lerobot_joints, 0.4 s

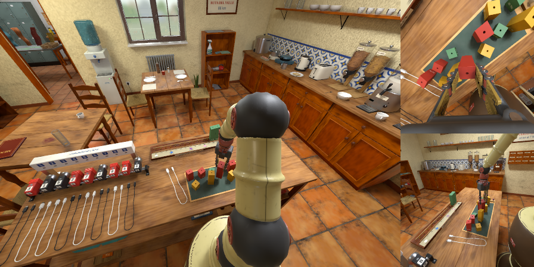R joints 40 -1 35 108 0 38 -159, 371 -285 184, 0 1 -100, -88 -48 0, 39. Torso joints 250. Base. Camera 40 138 947, 58 -45 -68, -61 -79 0
{"j1.pos": 40.2, "j2.pos": -0.7, "j3.pos": 35.2, "j4.pos": 108.0, "j5.pos": 0.5, "j6.pos": 37.6, "j7.pos": -159.1, "grip.pos": 30, "t1.pos": 249.6, "forward.pos": 0.0, "left.pos": 0.0, "turn_left.pos": 0.0}

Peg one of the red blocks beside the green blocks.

{"j1.pos": 35.2, "j2.pos": 8.4, "j3.pos": 31.7, "j4.pos": 96.5, "j5.pos": 0.3, "j6.pos": 43.4, "j7.pos": -142.3, "grip.pos": 0, "t1.pos": 249.6, "forward.pos": 0.1, "left.pos": 0.1, "turn_left.pos": 0.0}
